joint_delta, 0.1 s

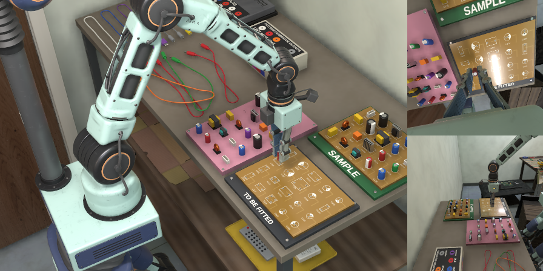R joints -10 25 -16 113 10 43 -17, 470 -24 76, 0 1 -100, 8 -100 -1, 15. Torso joints 363. Camera -176 -1094 1312, 28 68 -68, 89 -44 -7

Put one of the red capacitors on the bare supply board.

R580497493505500495408494
